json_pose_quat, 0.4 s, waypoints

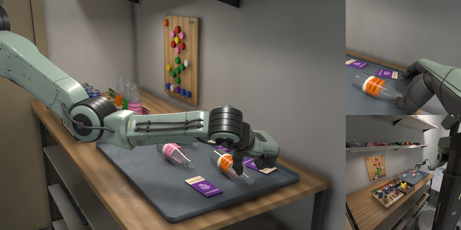R 811 -33 75, -6 43 -90, 85 49 18, 46, tips 20 23 148, 30 88 150, 8 89 149, -13 48 80. Base. Camera 684 -979 523, -9 95 -31, 100 9 0
{"arm": {"position": [0.811, -0.033, 0.075], "rotation": [0.134, -0.472, -0.853, -0.178], "gripper": 0.046, "thumb": [0.020, 0.023, 0.148], "index": [0.030, 0.088, 0.150], "middle": [0.008, 0.089, 0.149], "ring": [-0.013, 0.048, 0.080]}, "base": [0.000, 0.000, 0.000]}

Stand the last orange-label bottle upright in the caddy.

{"arm": {"position": [0.812, -0.030, 0.057], "rotation": [0.133, -0.472, -0.853, -0.177], "gripper": 0.040, "thumb": [0.020, 0.028, 0.148], "index": [0.030, 0.084, 0.150], "middle": [0.008, 0.085, 0.149], "ring": [-0.013, 0.048, 0.079]}}
